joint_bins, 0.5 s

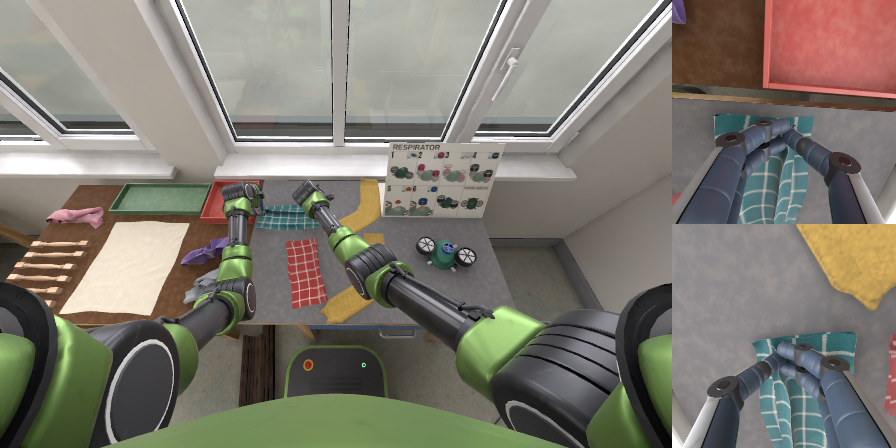R joints -31 39 45 -31 -47 -134, 687 93 788, 10 0 -100, -100 1 -10, 0, tips 0 -8 145, 12 2 146, -12 2 147. L joints 10 22 73 10 -50 166, 688 314 789, 10 0 -100, 100 -1 10, 0, tips 0 7 144, 12 -3 145, -12 -4 146. Torso joints 606. Base. Head 0 57. Camera 105 2 1598, 54 0 -84, 0 -100 0

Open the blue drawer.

127 126 124 103 144 149 45 128 113 132 128 143 131 128 144 131 128 125 125 136 152 121 44 128 143 132 128 114 131 128 114 131 128 128 128 128 128 128
